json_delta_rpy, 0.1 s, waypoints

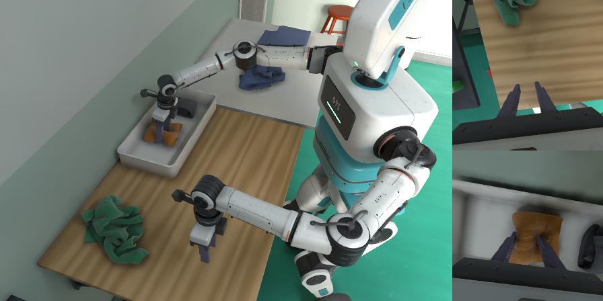R 661 -352 808, 15 -9 -98, -48 -88 1, 58. L 558 257 910, 0 0 -100, -49 -87 0, 40. Base. Camera 623 746 1788, -15 -70 -70, -98 18 3

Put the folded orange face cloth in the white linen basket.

{"right": {"position": {"x": 4.2, "y": 9.4, "z": -5.0}, "rotation": {"roll": 0.6, "pitch": 0.2, "yaw": 0.0}, "grip": 0.59}, "left": {"position": {"x": 0.4, "y": -0.9, "z": -0.1}, "rotation": {"roll": -0.4, "pitch": -0.2, "yaw": 0.3}}}
